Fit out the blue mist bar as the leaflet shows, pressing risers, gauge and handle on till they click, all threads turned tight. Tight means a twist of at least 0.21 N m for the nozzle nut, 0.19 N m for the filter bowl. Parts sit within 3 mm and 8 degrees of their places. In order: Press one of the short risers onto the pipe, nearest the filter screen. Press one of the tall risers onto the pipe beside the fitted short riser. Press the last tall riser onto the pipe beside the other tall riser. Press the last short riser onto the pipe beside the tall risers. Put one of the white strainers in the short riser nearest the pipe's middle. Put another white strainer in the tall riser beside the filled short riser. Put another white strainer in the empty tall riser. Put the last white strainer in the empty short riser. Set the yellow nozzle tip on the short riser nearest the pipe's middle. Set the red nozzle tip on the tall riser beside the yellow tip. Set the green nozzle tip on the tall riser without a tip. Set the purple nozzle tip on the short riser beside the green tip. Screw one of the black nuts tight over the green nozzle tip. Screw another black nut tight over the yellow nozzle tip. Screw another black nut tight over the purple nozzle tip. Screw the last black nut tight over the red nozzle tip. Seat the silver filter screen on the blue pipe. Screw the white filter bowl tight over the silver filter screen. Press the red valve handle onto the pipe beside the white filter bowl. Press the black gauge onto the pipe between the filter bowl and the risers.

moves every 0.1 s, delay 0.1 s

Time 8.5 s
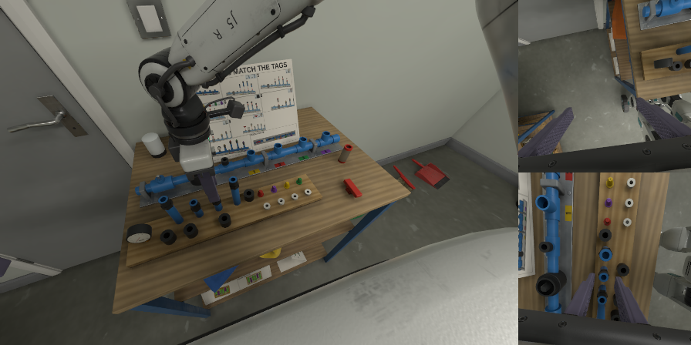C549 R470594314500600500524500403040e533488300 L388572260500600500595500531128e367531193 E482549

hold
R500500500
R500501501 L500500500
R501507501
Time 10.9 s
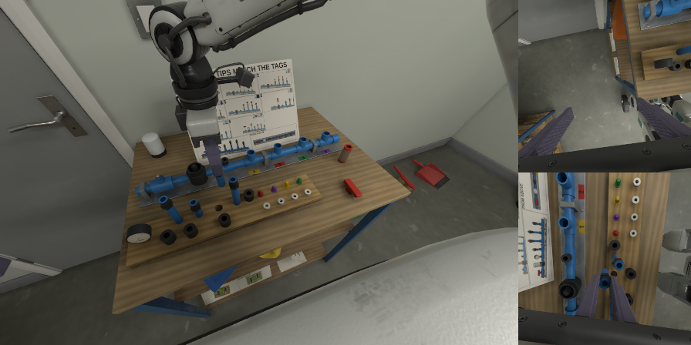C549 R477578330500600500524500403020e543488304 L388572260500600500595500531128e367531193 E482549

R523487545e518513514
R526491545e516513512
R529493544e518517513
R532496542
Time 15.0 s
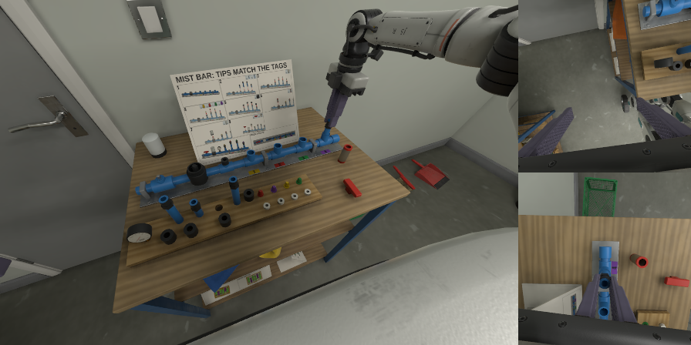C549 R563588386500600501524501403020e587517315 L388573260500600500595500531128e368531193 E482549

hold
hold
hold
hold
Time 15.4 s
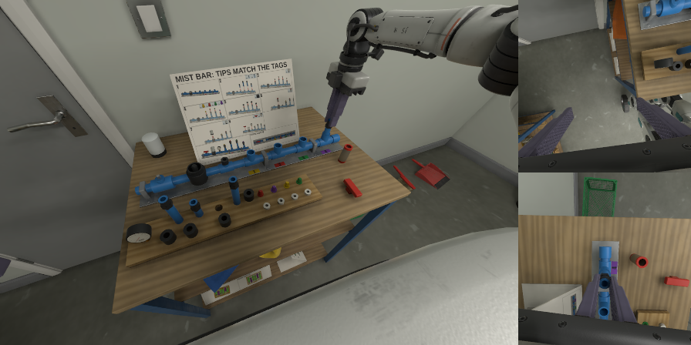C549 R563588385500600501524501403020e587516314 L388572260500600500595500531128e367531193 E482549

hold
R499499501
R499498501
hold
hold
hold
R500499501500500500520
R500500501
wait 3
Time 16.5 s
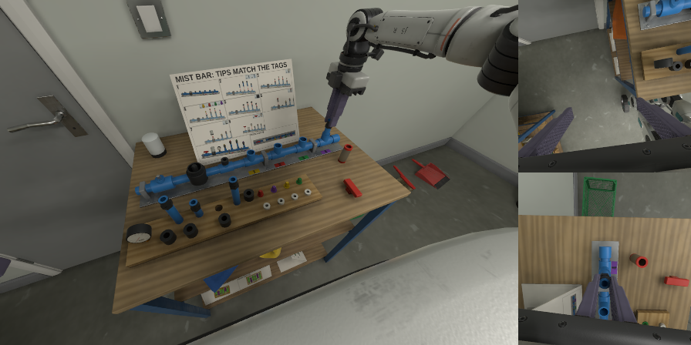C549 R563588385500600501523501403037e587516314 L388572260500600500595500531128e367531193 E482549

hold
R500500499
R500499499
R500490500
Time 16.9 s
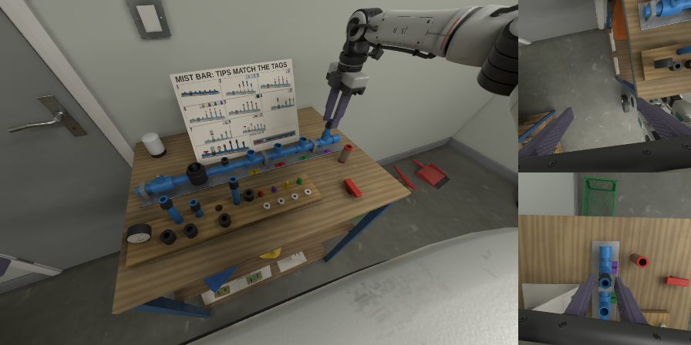C549 R563588385501600500524500403040e587516314 L388572260500600500595500531128e367531193 E482549

R499482499
R491480493
R483483485
R473487477
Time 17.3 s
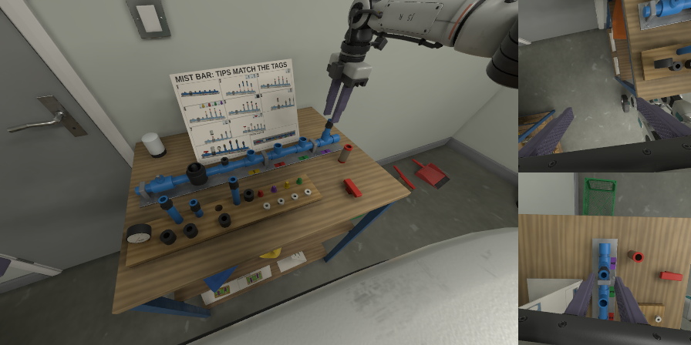C549 R559580382500600501524501403040e588512312 L388572260500600500595500531128e367531193 E482549

R464490470
R460493467e501486494
R460496466499500501500
R460498466
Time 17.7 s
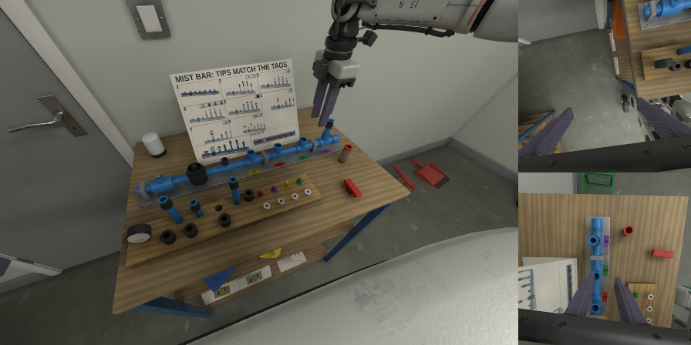C549 R542577368500600501524501403040e590507309 L388573260500600500595500531128e368531193 E482549

R460498467
R459498467
R460499466e485489501
R460500466e482488501
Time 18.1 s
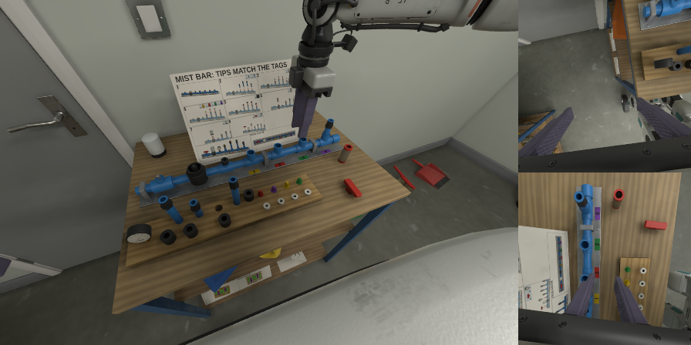C549 R522576351500600501524501403040e585502309 L388572260500600500595500531128e367531193 E482549

R460500467e480490502
R460500467e478491503
R460501467e475491503
R460502466e472492502
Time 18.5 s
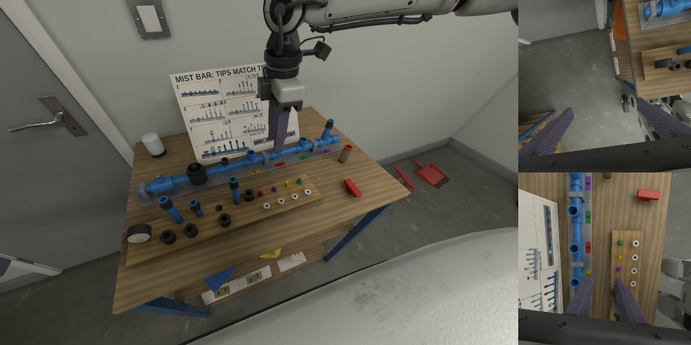C549 R504577336500600501523501403040e575498310 L388573260500600500595500531128e367531193 E482549

R460502466e470493501
R460503467e468494500
R462506468e467495500
R471510475
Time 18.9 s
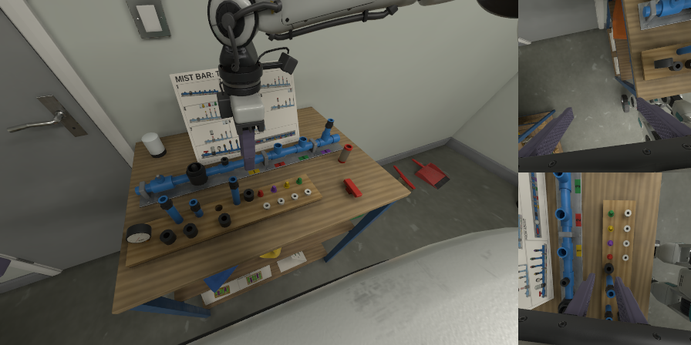C549 R487579322500600501524501403040e560495310 L388572260500600500595500531128e368531193 E482549

R480511483
R490508492
hold
hold
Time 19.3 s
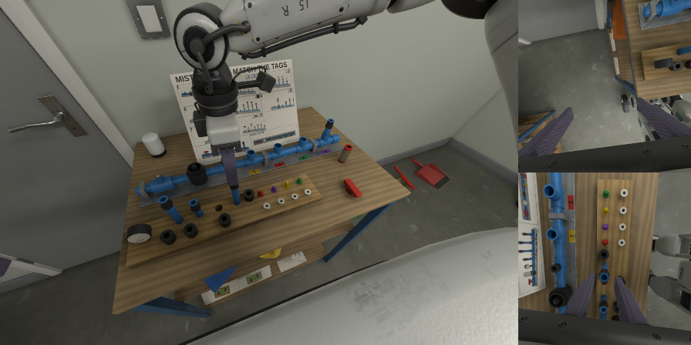C549 R483581318500600500523500403040e555495311 L388573260500600500595500531128e367531193 E482549

hold
hold
hold
R500507501
R500515501
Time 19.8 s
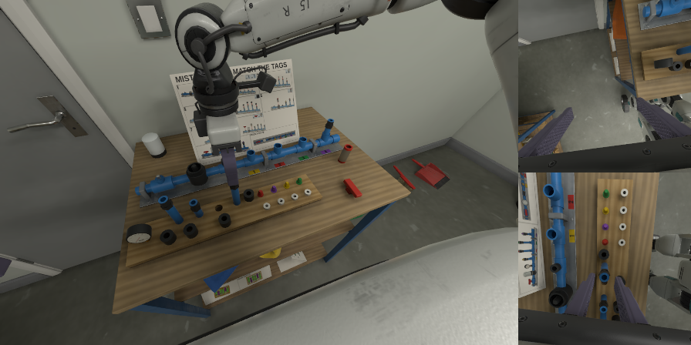C549 R483582319500600500524500403040e555496311 L388573260500600500595500531128e367531193 E482549

R500518501
R500515500
R500509500
hold
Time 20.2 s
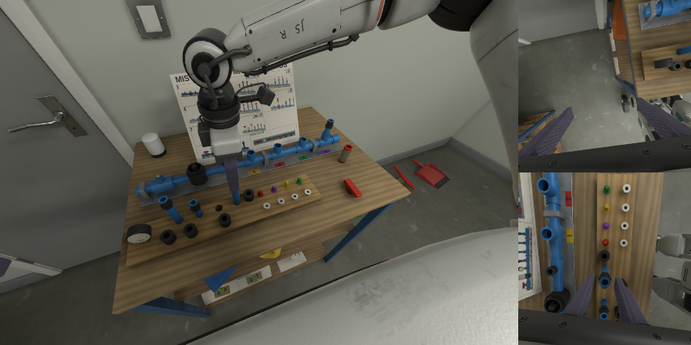C549 R483589319500600500524500403040e554498312 L388573260500600500595500531128e367531193 E482549

hold
R500499500500500500460
hold
R500500500
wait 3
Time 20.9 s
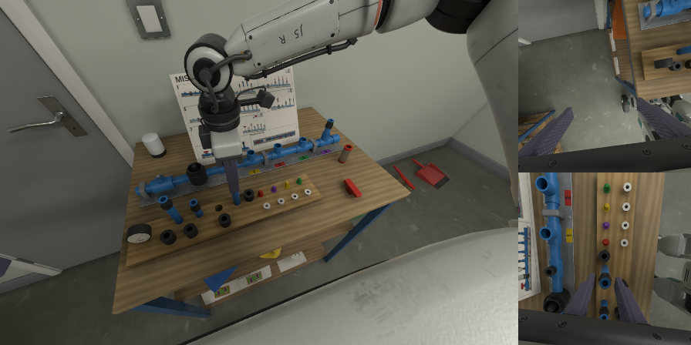C549 R483589319500600500524500403040e554498312 L388573260500600500595500531128e367531193 E482549

hold
hold
R500498500
R500491500
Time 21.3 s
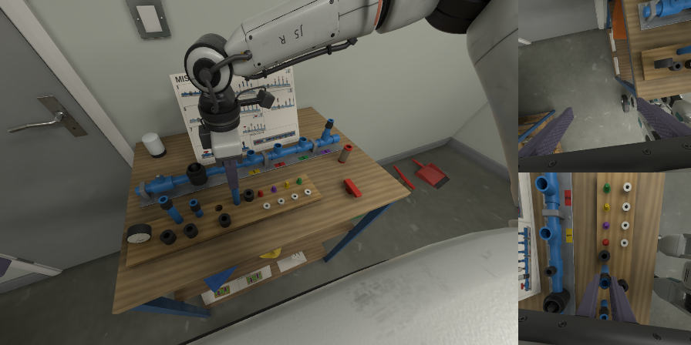C549 R483588319500600500524500403020e554498312 L388573260500600500595500531128e367531193 E482549

R500482500
R501474501
R504470504e506488493
R513475513e512491495
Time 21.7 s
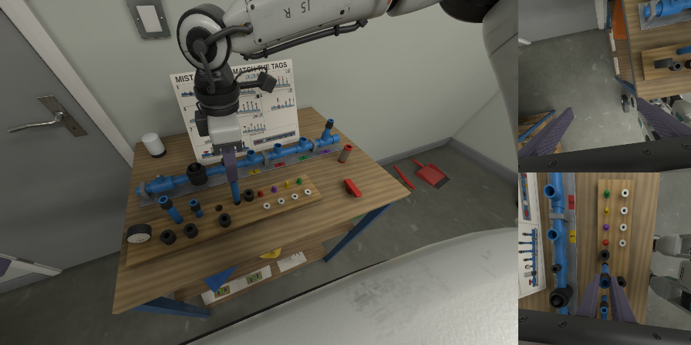C549 R484577320500600500524501403020e557494310 L388573260500600500595500531128e368531193 E482549

R521482521
R528487529
R533489534
R535492535500500499500
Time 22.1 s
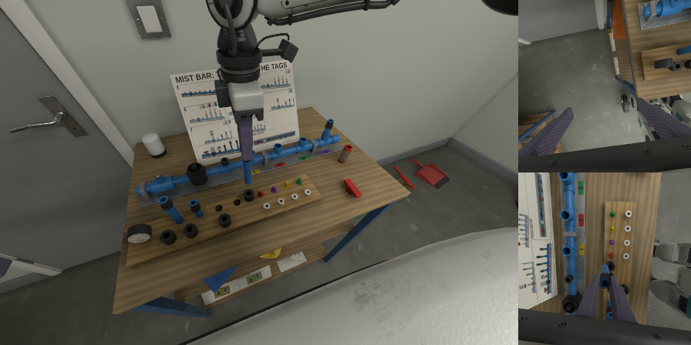C549 R497571334499600500524500403020e567495310 L388573260500600500595500531128e367531193 E482549

R535494535
R535495536e518505499
R535495536e516505498
R535495536e514507500
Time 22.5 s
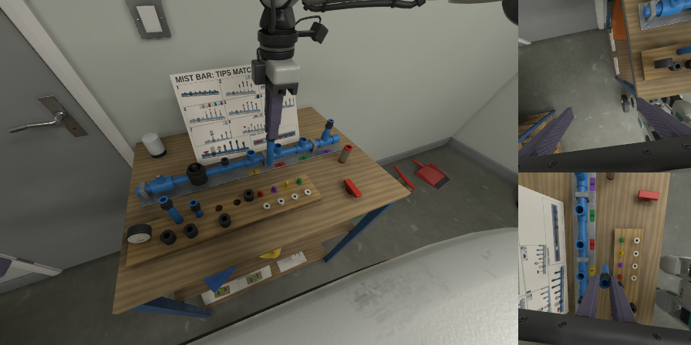C549 R511569348500600500524500403020e576498310 L388573260500600500595500531128e367531193 E482549

R535496536e511508501
R535497536e509507501
R535498535
R534499535
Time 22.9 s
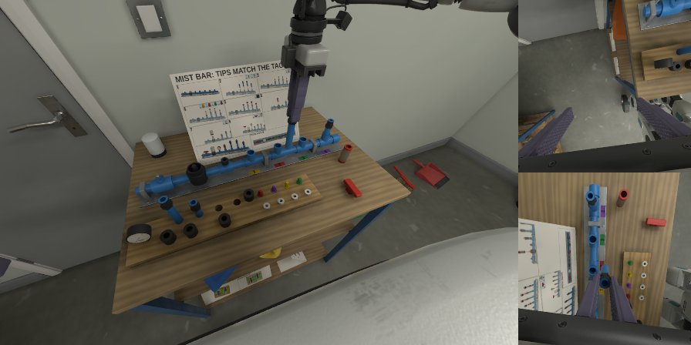C549 R529567366500600499524500403020e580502311 L388573260500600500595500531128e367531193 E482549

R533502534
R526507527
R517510517
R508507509
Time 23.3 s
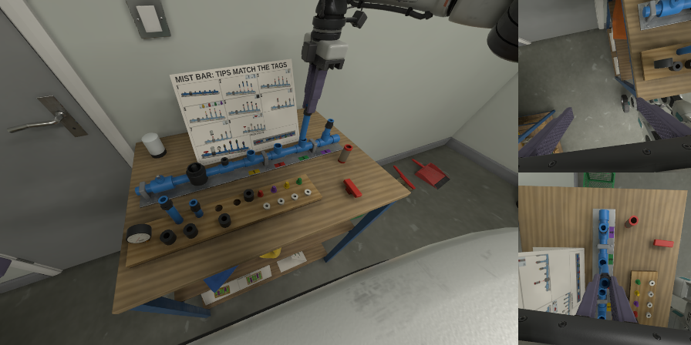C549 R539570375500600500524500403020e580507313 L388573260500600500595500531128e367531193 E482549

hold
hold
hold
hold
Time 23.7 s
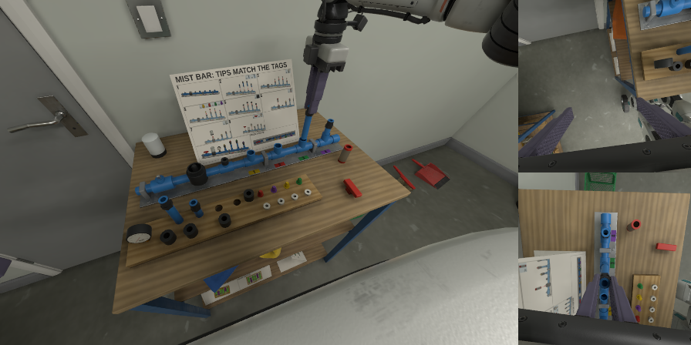C549 R539571376500600500524500403020e580507313 L388573260500600500595500531128e367531193 E482549

R499502500
R498503500
R499504500
R500505500
R500506500
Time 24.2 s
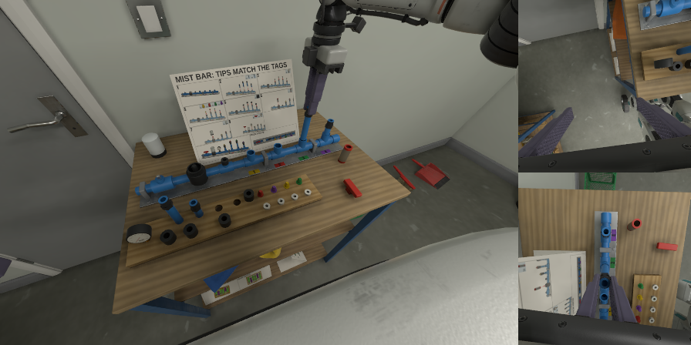C549 R539572376500600500524500403020e580508313 L388573260500600500595500531128e368531193 E482549

R500506500
R500505500
R500505500
R500505500
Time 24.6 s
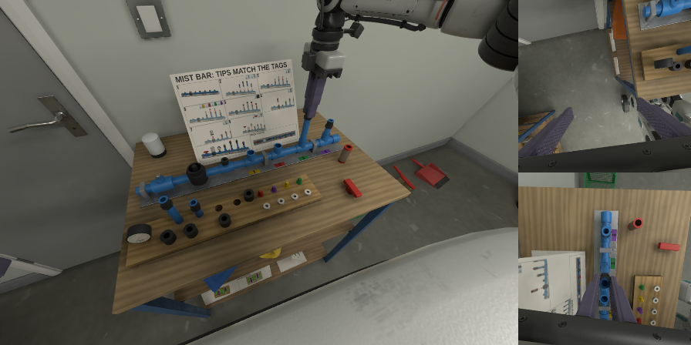C549 R539575376500600500524500403020e581509314 L388573260500600500595500531128e367531193 E482549

R500505500
R500506500
R500506500
R500505500
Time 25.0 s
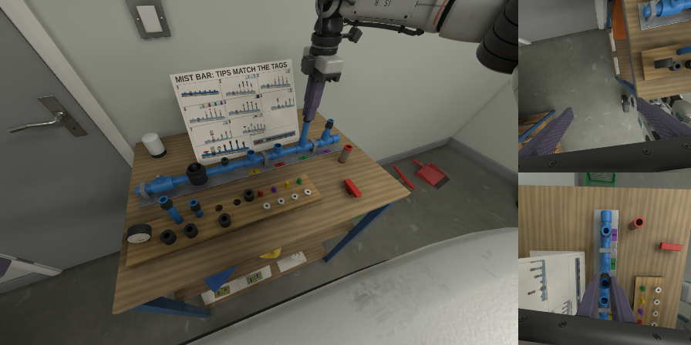C549 R539577376500600500524500403020e581509314 L388573260500600500595500531128e367531193 E482549

R500508500
R500510501
R500513501
R500515501
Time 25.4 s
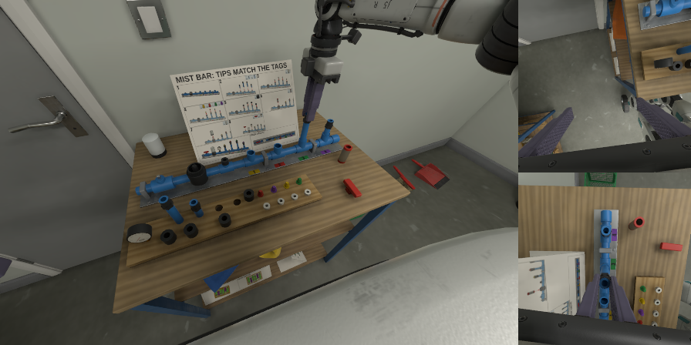C549 R539577377500600501523500403020e581510315 L388573260500600500595500531128e367531193 E482549

R500501501
hold
hold
hold
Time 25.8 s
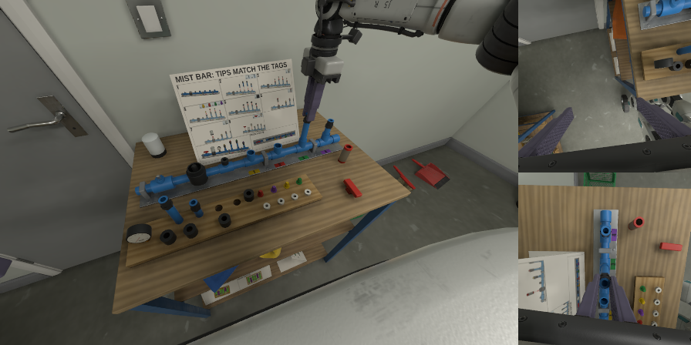C549 R539577376500600500523500403020e581510314 L388573260500600500595500531128e367531193 E482549

hold
hold
R499499501
R499497501
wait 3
R499498501500500500520
R499499501
hold
R499500501
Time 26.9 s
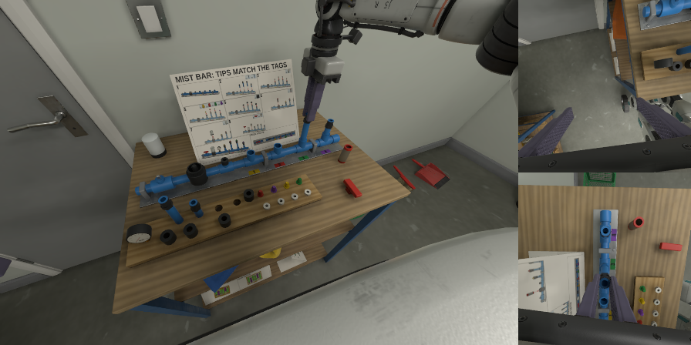C549 R539577376500600500523500403020e581510314 L388573260500600500595500531128e367531193 E482549

hold
hold
hold
R500498500
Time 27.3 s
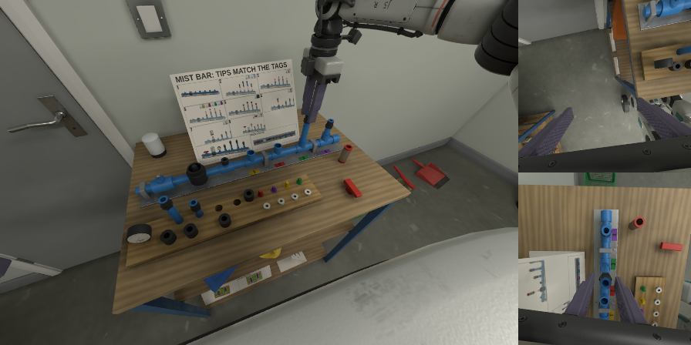C549 R539577376500600500523500403040e581510314 L388573260500600500595500531128e367531193 E482549

R500490500
R498481499
R490481492
R480486484
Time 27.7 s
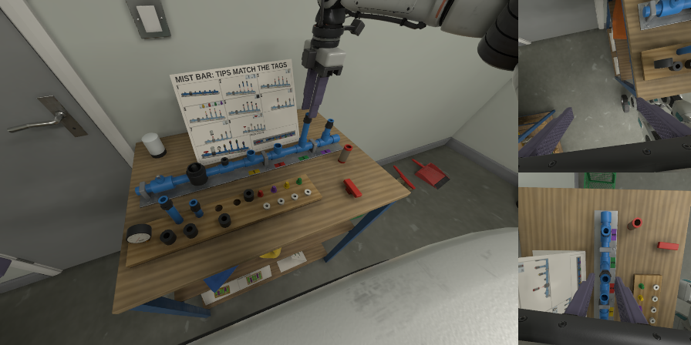C549 R536570374500600500523500403040e580507313 L388573260500600500595500531128e367531193 E482549

R469491476
R461496470
R458499468e489489498
R458501467e486489499
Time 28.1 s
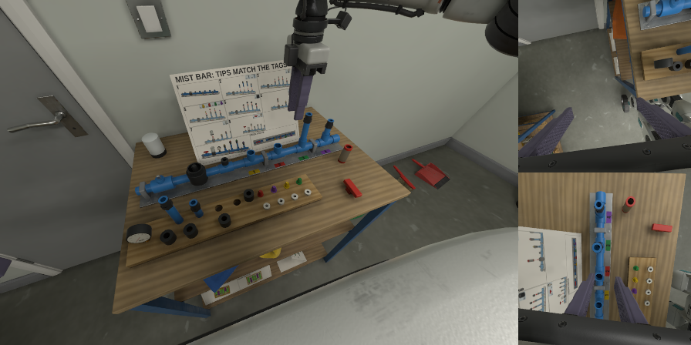C549 R519569361501600500523500403040e577503312 L388573260500600500595500531128e367531193 E482549

R457502467e483492500
R457503468e480493500
R458504467e478493500
R457504467e476494500
